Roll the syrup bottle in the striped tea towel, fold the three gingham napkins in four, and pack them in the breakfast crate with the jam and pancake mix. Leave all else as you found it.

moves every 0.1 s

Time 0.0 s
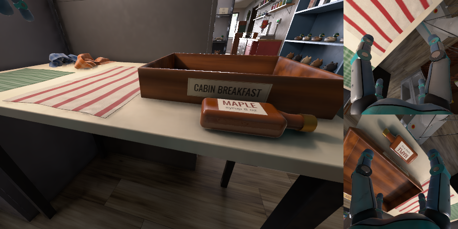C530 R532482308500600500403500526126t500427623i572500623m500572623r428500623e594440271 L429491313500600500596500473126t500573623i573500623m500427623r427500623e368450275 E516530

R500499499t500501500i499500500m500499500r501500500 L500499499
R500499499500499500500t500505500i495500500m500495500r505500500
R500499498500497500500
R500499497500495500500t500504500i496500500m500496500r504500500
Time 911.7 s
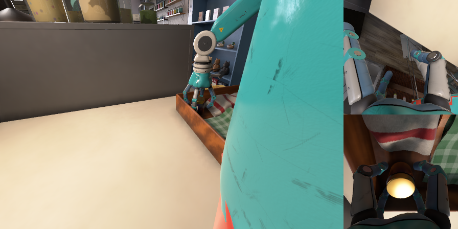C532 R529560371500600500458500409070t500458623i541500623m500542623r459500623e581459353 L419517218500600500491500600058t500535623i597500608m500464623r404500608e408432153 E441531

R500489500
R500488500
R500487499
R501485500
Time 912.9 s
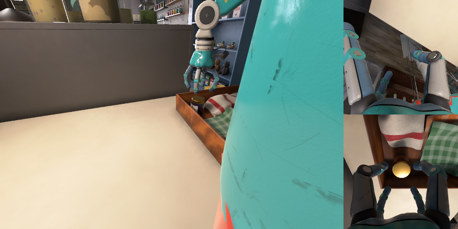C532 R529543371500600500458500409070t500458623i541500623m500542623r459500623e584448348 L419517218500600500491500600058t500535623i597500608m500464623r404500608e408432153 E441531

hold
R507495509t500496500i504500500m500504500r496500500
R513491517500501500500t500488500i513500500m500512500r487500500
R515489521t500480500i521500500m500520500r479500500
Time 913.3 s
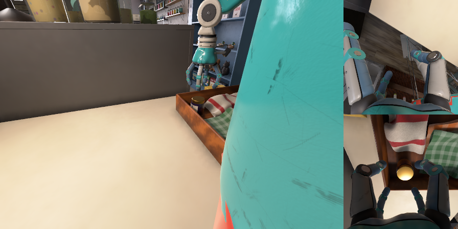C532 R532541376500600500458500409083t500451624i548500623m500548624r452500623e584446347 L419517218500600500491500600058t500535623i597500608m500464623r404500608e408432153 E441531

R515490521500501500500t500474500i526500500m500526500r474500500
R515491521500501500500t500482500i520500500m500521500r480500500
R515493520500501500500t500489499m500512499r488500499
R514495520500501500500m500504499
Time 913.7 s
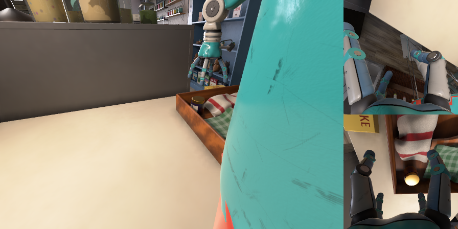C532 R538538385500600500456500410126t500429624i571500623m500571624r429500623e585444346 L419517218500600500491500600058t500535623i597500608m500464623r404500608e408432153 E441531

R514496520500501500500
R514498519500501500500
R514499519
R513499519500501500500
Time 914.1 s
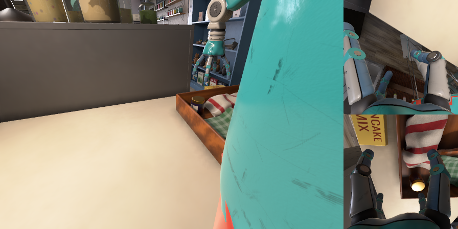C532 R544538394500600500455499411126t500428623i572500624m500572623r428500623e585446347 L419517218500600500491500600058t500535623i597500608m500464623r404500608e408432153 E441531

R513499519
R513499519
R513500518500501500500
R513501518
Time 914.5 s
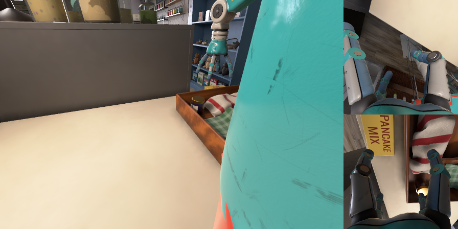C532 R550538402500600499454499411126t500428623i572500624m500572623r428500623e584449348 L419517218500600500491500600058t500535623i597500608m500464623r404500608e408432153 E441531

R513501518
R513502517501501500500
R513503518
R512504518
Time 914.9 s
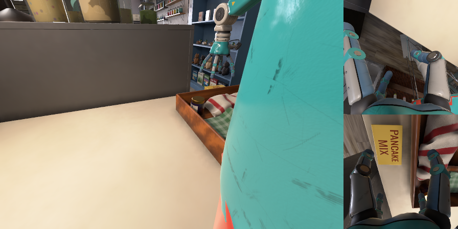C532 R555540410500600500453500412126t500428623i572500624m500572623r428500623e583453350 L419517218500600500491500600058t500535623i597500608m500464623r404500608e408432153 E441531

R512504517500501500500
R512505516
R512506517
R512507517
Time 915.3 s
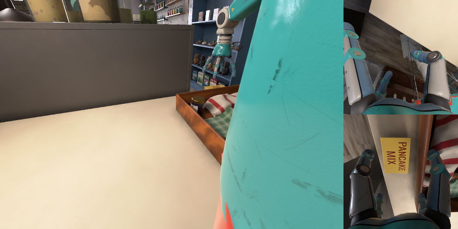C532 R560542417500600500452499412126t500428623i572500624m500572623r428500623e580460353 L419517218500600500491500600058t500535623i597500608m500464623r404500608e408432153 E441531

R511507515500501500500
R507504509
hold
hold
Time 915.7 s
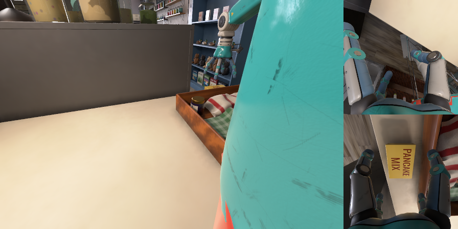C532 R562544420500600499452499413126t500428623i572500624m500572623r428500623e578465355 L419517218500600500491500600058t500535623i597500608m500464623r404500608e408432153 E441531

hold
R500500500t500501500m500499500r502500500
R501502500i499500500r501500500
R501503500t500501500
R501504501
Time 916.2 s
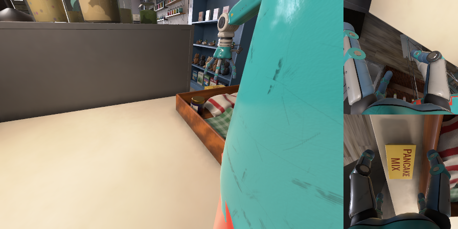C532 R562545420500600499452499413126t500429623i571500624m500571623r430500623e578465355 L419517218500600500491500600058t500535623i597500608m500464623r404500608e408432153 E441531

R501505501
R501505500
R501504500
R501504500
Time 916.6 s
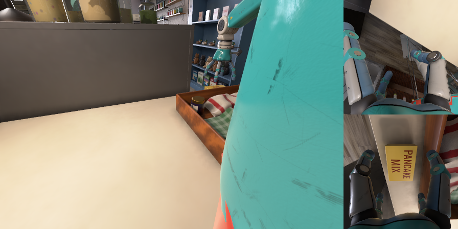C532 R562548421500600499452499413126t500429623i571500624m500571623r430500623e577467355 L419517218500600500491500600058t500535623i597500608m500464623r404500608e408432153 E441531

R501505500
R501505500
R501505500
R501504500
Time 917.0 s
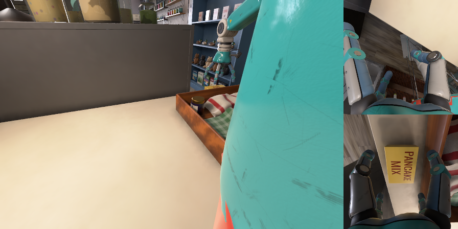C532 R562550421500600499452499413126t500429623i571500624m500571623r430500623e577469356 L419517218500600500491500600058t500535623i597500608m500464623r404500608e408432153 E441531

R501504500
R501505500
R501505500
R500504500
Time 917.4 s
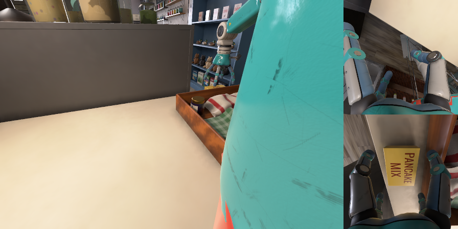C532 R563553421500600499451499413126t500429623i571500624m500571623r430500623e576471356 L419517218500600500491500600058t500535623i597500608m500464623r404500608e408432153 E441531

R500504499
R500505499
R500505500
R501504500
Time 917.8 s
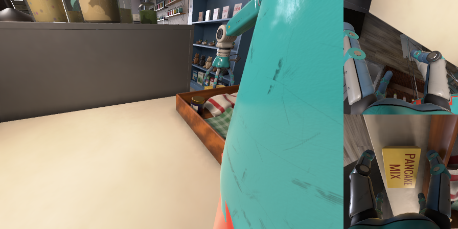C532 R562555421500600499451499413126t500429623i571500624m500571623r430500623e576473356 L419517218500600500491500600058t500535623i597500608m500464623r404500608e408432153 E441531

R501504500
R500505500
R500505500
R500504500
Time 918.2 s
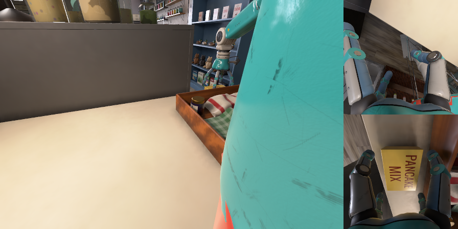C532 R562558421500600499452499412126t500429623i571500624m500571623r430500623e575474356 L419517218500600500491500600058t500535623i597500608m500464623r404500608e408432153 E441531

R501504499
R501505499
R500505499
R500505500
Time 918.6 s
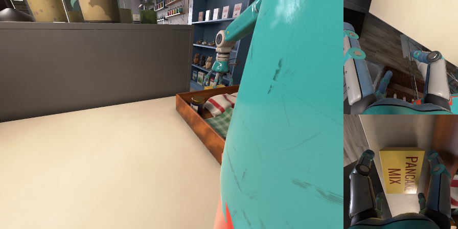C532 R562560421500600499452499413126t500429623i571500624m500571623r430500623e575476356 L419517218500600500491500600058t500535623i597500608m500464623r404500608e408432153 E441531

R501505500
R501504500
R501504500
R500505499
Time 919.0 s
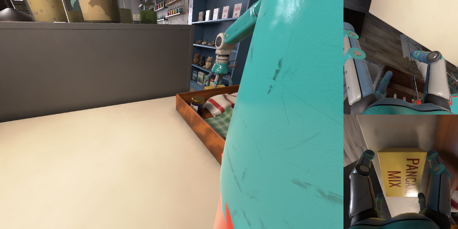C532 R563563421500600499451499413126t500429623i571500624m500571623r430500623e574478357 L419517218500600500491500600058t500535623i597500608m500464623r404500608e408432153 E441531

R500505499
R501504500
R501504500
R500505500
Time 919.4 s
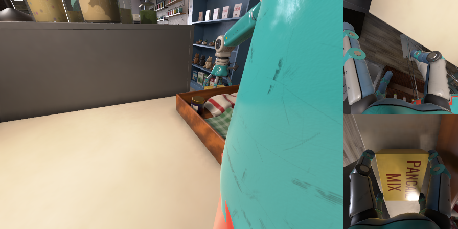C532 R563565421500600499451499413126t500429623i571500624m500571623r430500623e573480357 L419517218500600500491500600058t500535623i597500608m500464623r404500608e408432153 E441531

R500505500
R500504500
R500501500501500500500i499500500
hold
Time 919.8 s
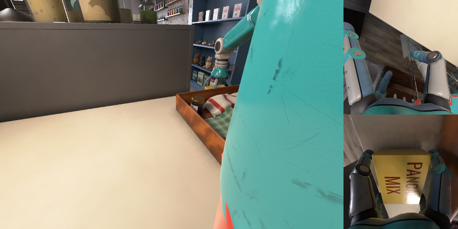C532 R562567421500600500452500413126t500429623i572500623m500571623r430500623e573481357 L419517218500600500491500600058t500535623i597500608m500464623r404500608e408432153 E441531

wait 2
Rt500505500m500494500r505500500
hold
Rm500500501r505500500
Rt500503500m500503500r505500500
Rr505500500
Rt500502500r505500500
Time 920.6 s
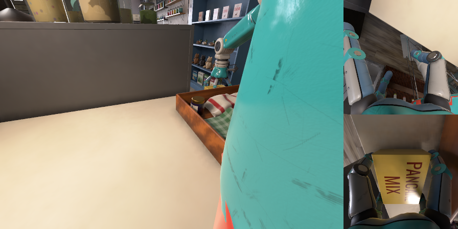C532 R562567421500600500451500413120t500437623i571500623m500570623r436500623e573481357 L419517218500600500491500600058t500535623i597500608m500464623r404500608e408432153 E441531

Rt500502500r499500500
R501499499t500502500
Rt500502500
Rt500502501i493500502m500493502r508500501
Rt500510502i480500504m500480504r521500502
Rt500518502i469500504m500469504r532500500
Rt500520502i470500504m500470503r533500500
Rt500519501i473500503
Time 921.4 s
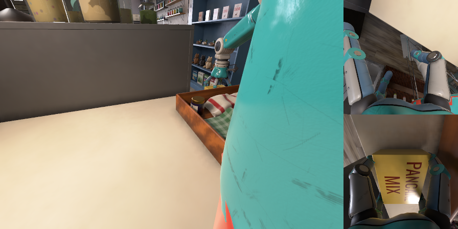C532 R563567421500600500451500413110t500440624i564500625m500563625r440500624e573481357 L419517218500600500491500600058t500535623i597500608m500464623r404500608e408432153 E441531

Rm500474502
Ri474499503r531499499
Ri474499503r531499499
hold
Ri474499503m499474502r531499499
R501498500i474498503m499474502r531498499
R501496500i474498503m499474502r531498499
R500492500i474498503m499474502r531498499
R500489500i474498503m499474502r531498499
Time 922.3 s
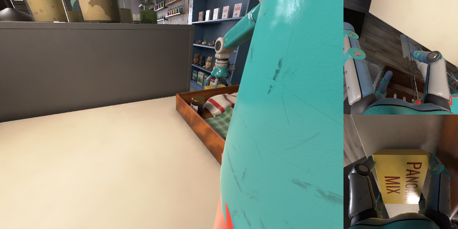C532 R563566421500600500452500413110t500440624i564500625m500563625r440500624e573480356 L419517218500600500491500600058t500535623i597500608m500464623r404500608e408432153 E441531

R500486499i474497503m498474502r531498499
R501484500i474497503m498474502r531497499
R501482500i474497503m498474502r531497499
R500481500i474497503m498474502r531497499
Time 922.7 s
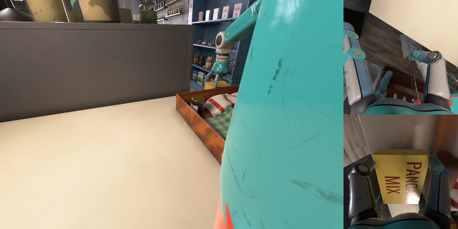C532 R563560421500600500452500413110t500440624i564500625m500563625r440500624e575476356 L419517218500600500491500600058t500535623i597500608m500464623r404500608e408432153 E441531

R500478499i474496503m498474502r532497499
R501475500i474496503m498474502r532496499
R501472500i474496503m498474502r532496499
R501469500i475496503m497474502r532496499
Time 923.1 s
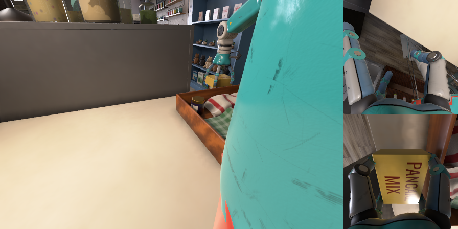C532 R563551421500600500452500413110t500440624i564500625m500563625r440500624e577469355 L419517218500600500491500600058t500535623i597500608m500464623r404500608e408432153 E441531

R501474500i475495503m497474502r532496499
R500486499i475495503m497474502r532496499
Ri475495503m497474503r532495499
Ri475495503m497475503r532495499
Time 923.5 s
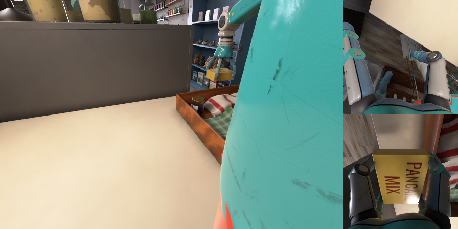C532 R563544421500600500452500413110t500440624i564500625m500563625r440500624e578465355 L419517218500600500491500600058t500535623i597500608m500464623r404500608e408432153 E441531

Rt499519501i475495503m497475503r532495499
R502494498i475495503m497475503r532495499
R504486494i475495503m497475503r532495499
R505482491i475495503m497475503r532495499
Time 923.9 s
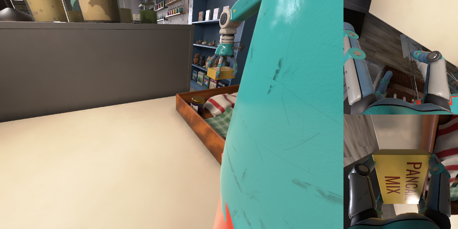C532 R564541420500600500452500413110t500440624i564500625m500563625r440500624e579463354 L419517218500600500491500600058t500535623i597500608m500464623r404500608e408432153 E441531

R506484489i475495503m497475503r532495499
R508490487i476494503m497475503r532495499
R510495484499499500500i476494503m497475503r533495499
R511497480i476494503m496475503r533495499
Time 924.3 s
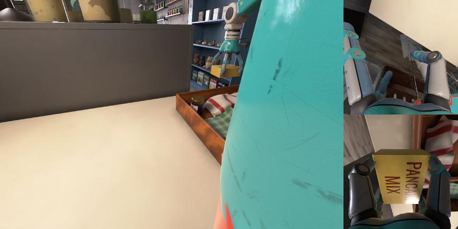C532 R567538414500600499452499412110t500440624i564500625m500563625r440500624e583455351 L419517218500600500491500600058t500535623i597500608m500464623r404500608e408432153 E441531

R513498476500499500500i476494503m496476503r533494499
R515498472500499500500t499520501i476494503m496476503r533494499
R516498469500498500500i476494503m496476503r533494499
R517498468t499520501i476494503m496476503r533494499
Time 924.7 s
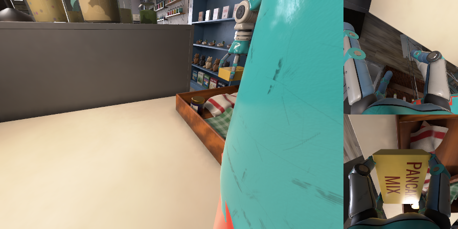C532 R573538402500600500454500411110t500440624i564500625m500564625r440500624e586444345 L419517218500600500491500600058t500535623i597500608m500464623r404500608e408432153 E441531

R518497466500499500500t499520501i476494503m496476503r533494499e507476483
R519497464500499500500t499520501i476494503m496476503r533494499
R519498464500498500500t499520501i476494503m496476503r533494499
R520499464t499520501i477493503m496477503r533494499
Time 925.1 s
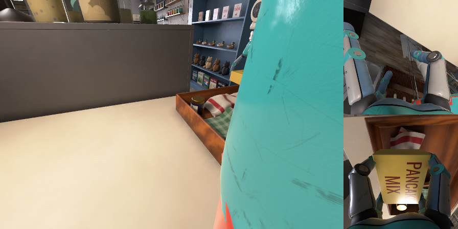C532 R581538387500600500456500410110t500440624i564500625m500564625r440500624e588433337 L419517218500600500491500600058t500535623i597500608m500464623r404500608e408432153 E441531

R518498465499499500500t499520501i477493503m496477503r533494499
R518498466499499500500i477493502m496477502r534494498
R517498467500499500500i477493502m496477502r534494498
R515498469500499500500i477493502m496477502r534494498
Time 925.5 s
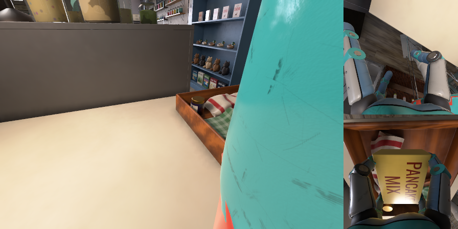C532 R589538372500600500457500410110t500440624i564500624m500563624r441500624e589426330 L419517218500600500491500600058t500535623i597500608m500464623r404500608e408432153 E441531

R514498472500498500500i477493503m496477503r534493498
R512499475t499521501i477493503m496478503r534493498
R511500477t499521501i477493503m496478503r534493498
R510502480i477493503m496478503r534493498
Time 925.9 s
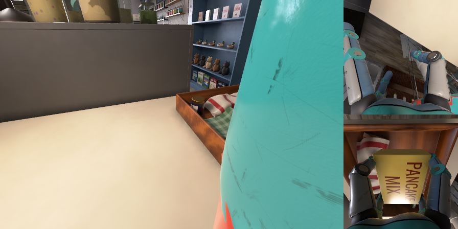C532 R594539362500600500459500409110t500441624i564500624m500564624r441500624e591422325 L419517218500600500491500600058t500535623i597500608m500464623r404500608e408432153 E441531

R509503482t499520501i477493503m496478503r534493498
R507505485t499520501i477493503m496478503r534493498
R505508489t499520501i477493503m496478503r534493498
R504512492t499520501i477493503m496478503r534493498
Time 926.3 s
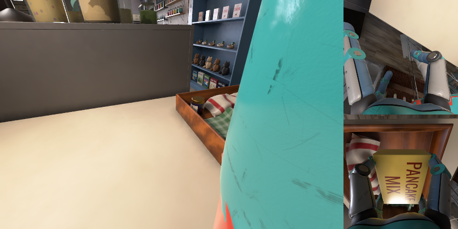C532 R597542356500600500459500409110t500441624i564500624m500564624r441500624e592423325 L419517218500600500491500600058t500535623i597500608m500464623r404500608e408432153 E441531

R503516494t499520501i477492503m496478503r534493498
R502513496t499520501i477492503m496478503r534493498
Rt499520501i478492503m495478503r534493498
Rt499520501i478492503m495478503r534493498
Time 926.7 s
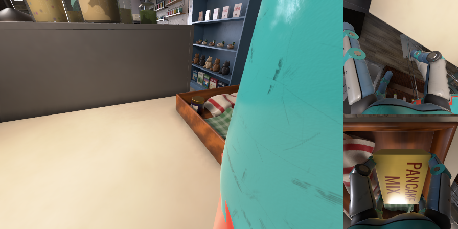C532 R597547355500600500459500409110t500441624i564500624m500564624r441500624e592426328 L419517218500600500491500600058t500535623i597500608m500464623r404500608e408432153 E441531

Rt499520501i478492503m495479503r534493498
Ri478492503m495479503r534493498
R501500500i478492503m495479503r534492498
R501502500i478492503m495479503r534492498
R500504499i478492503m495479503r534492498
